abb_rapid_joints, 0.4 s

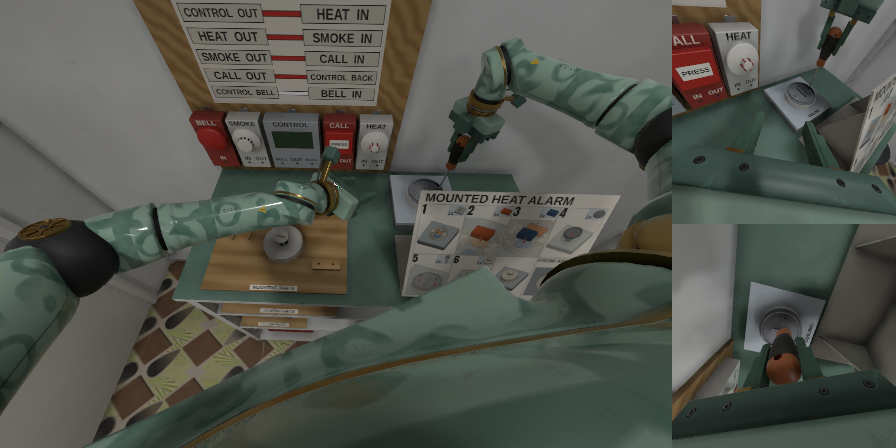R joints 62 70 -66 79 -130 101 63, 437 -518 1069, -1 0 -100, -100 -4 1, 33. L joints 71 0 -103 83 32 -27 -121, 425 -229 1065, 32 -81 -50, -93 -36 0, 54. Torso joints 489. Base. Camera 89 -26 1513, 50 -21 -84, -38 -92 0
T_ROB_R: MoveAbsJ [61.5,69.9,-65.7,78.7,-130.1,101.3,63.1], vmax, fine, tool0;
T_ROB_R: g_MoveTo 32.7;
T_ROB_L: MoveAbsJ [70.5,0.0,-102.5,82.6,31.7,-27.0,-121.1], vmax, fine, tool0;
T_ROB_L: g_MoveTo 53.6;
Set_torso [488.8];
Set_base [0.0,0.0,0.0];

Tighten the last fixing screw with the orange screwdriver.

T_ROB_R: MoveAbsJ [56.3,69.2,-59.0,79.0,-133.6,103.2,115.8], vmax, fine, tool0;
T_ROB_R: g_MoveTo 22.8;
T_ROB_L: MoveAbsJ [70.6,-0.1,-102.6,82.3,31.8,-26.9,-121.2], vmax, fine, tool0;
